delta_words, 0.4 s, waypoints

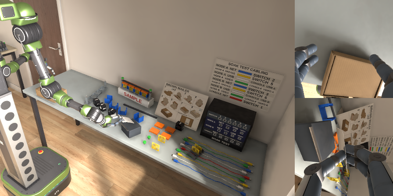R -125 982 1224, 78 26 57, 22 -96 15, 0, tips 0 -4 145, 12 9 146, -12 9 147. L -878 972 1860, 26 94 24, 95 -19 -26, 99, tips 0 58 146, 12 -58 147, -12 -57 146. Base. Camera 1143, 4 54 84, 100 -7 0

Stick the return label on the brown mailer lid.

R left 7 up 4 away 25 ccw 1t500514492i500489495m500487494 L right 5 down 11 near 17 tipnear 5 cw 4 tipright 1 close 11t500492500i500509500m500509500 B500500500
